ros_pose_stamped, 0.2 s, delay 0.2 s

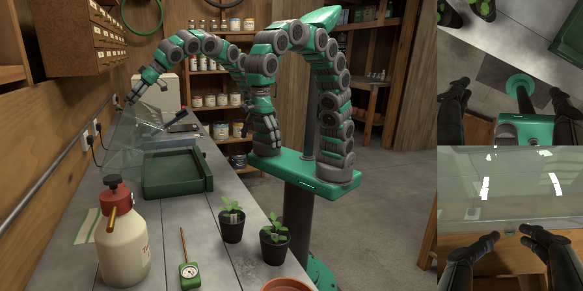R 821 -224 355, 64 -28 -71, 41 91 0, 32, tips 0 -25 146, 12 23 146, -12 25 146. L 559 214 241, 0 0 -100, 0 -100 0, 126, tips 0 75 145, 12 -74 147, -12 -74 147. Camera 1194 829 532, -57 -75 -33, -79 61 -2
right_pose: {position: {x: 0.8208, y: -0.2236, z: 0.3548}, orientation: {x: 0.193, y: 0.905, z: -0.078, w: 0.372}}
right_gripper: {position: 0.0319}
right_thumb: {thumb_x: 0.0000, thumb_y: -0.0254, thumb_z: 0.1457}
right_index: {index_x: 0.0115, index_y: 0.0226, index_z: 0.1457}
right_middle: {middle_x: -0.0115, middle_y: 0.0246, middle_z: 0.1463}
left_pose: {position: {x: 0.5589, y: 0.2137, z: 0.2412}, orientation: {x: -1.000, y: 0.000, z: 0.000, w: 0.000}}
left_gripper: {position: 0.1261}
left_thumb: {thumb_x: 0.0000, thumb_y: 0.0752, thumb_z: 0.1454}
left_index: {index_x: 0.0115, index_y: -0.0741, index_z: 0.1465}
left_middle: {middle_x: -0.0115, middle_y: -0.0741, middle_z: 0.1465}

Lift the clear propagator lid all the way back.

right_pose: {position: {x: 0.8664, y: -0.2444, z: 0.3492}, orientation: {x: 0.190, y: 0.895, z: -0.086, w: 0.395}}
right_gripper: {position: 0.0330}
right_thumb: {thumb_x: 0.0000, thumb_y: -0.0252, thumb_z: 0.1452}
right_index: {index_x: 0.0115, index_y: 0.0251, index_z: 0.1477}
right_middle: {middle_x: -0.0115, middle_y: 0.0245, middle_z: 0.1462}
left_pose: {position: {x: 0.5590, y: 0.2138, z: 0.2410}, orientation: {x: -1.000, y: 0.000, z: 0.000, w: 0.000}}
